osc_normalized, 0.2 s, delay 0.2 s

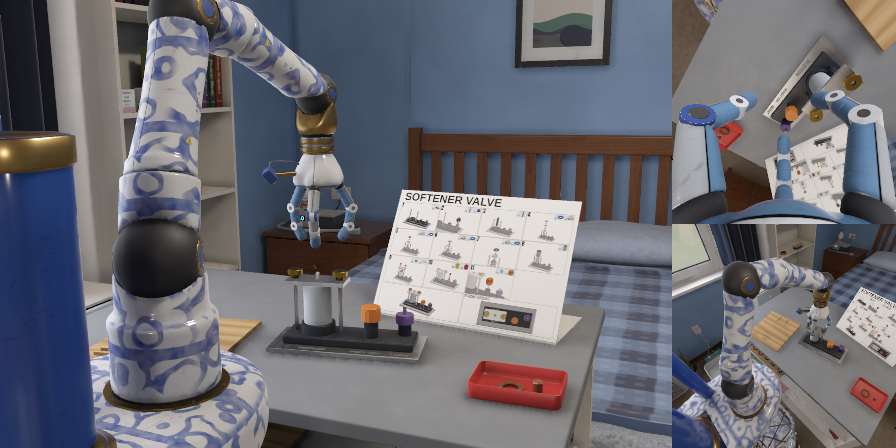R 504 -5 247, 1 0 -100, 96 27 1, 69, tips 0 -42 146, 37 21 146, -37 21 146. Base. Camera -643 -573 510, 89 42 -19, 42 -91 -2

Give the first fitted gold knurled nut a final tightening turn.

[-0.124, -0.009, 0.051, 0.007, 0.000, 0.514, 0.02, 0.000, 0.000, 0.000, 0.000, 0.000, 0.000, 0.000, 0.000, 0.000, 0.000, 0.000, 0.000]
